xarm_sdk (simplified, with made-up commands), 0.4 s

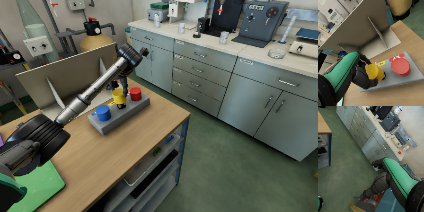R 381 -321 257, -1 0 -100, 100 0 -1, 96, tips 15 -12 123, 21 106 124, 4 106 125, -13 107 122, -28 104 102. L 565 356 136, 0 3 -100, -25 -97 -2, 32, tips 15 -15 124, 15 -79 125, 6 -45 63, -10 -43 56, -22 -42 51. Base. Head 17 39. Camera 103 25 532, 71 23 -66, 30 -96 -1
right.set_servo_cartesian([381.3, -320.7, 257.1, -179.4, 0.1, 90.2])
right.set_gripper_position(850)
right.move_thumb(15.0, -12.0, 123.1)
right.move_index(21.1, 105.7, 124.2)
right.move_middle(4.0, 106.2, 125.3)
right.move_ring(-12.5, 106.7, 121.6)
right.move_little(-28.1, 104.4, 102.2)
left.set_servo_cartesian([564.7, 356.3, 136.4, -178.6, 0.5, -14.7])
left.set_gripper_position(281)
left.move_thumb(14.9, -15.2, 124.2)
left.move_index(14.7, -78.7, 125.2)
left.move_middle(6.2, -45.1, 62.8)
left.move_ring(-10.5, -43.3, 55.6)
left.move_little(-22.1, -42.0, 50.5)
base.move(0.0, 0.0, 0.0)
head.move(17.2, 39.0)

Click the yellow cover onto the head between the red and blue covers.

right.set_servo_cartesian([381.3, -320.8, 257.1, -179.4, 0.1, 90.2])
right.move_thumb(14.9, -11.9, 123.1)
left.set_servo_cartesian([564.5, 355.9, 109.2, -178.6, 0.5, -14.7])
left.set_gripper_position(149)
left.move_thumb(15.9, -32.3, 121.3)
left.move_index(16.4, -61.8, 122.4)
left.move_middle(6.2, -45.2, 62.8)
left.move_ring(-10.7, -43.6, 55.4)
left.move_little(-21.7, -42.0, 50.5)
base.move(-0.1, 0.0, 0.0)
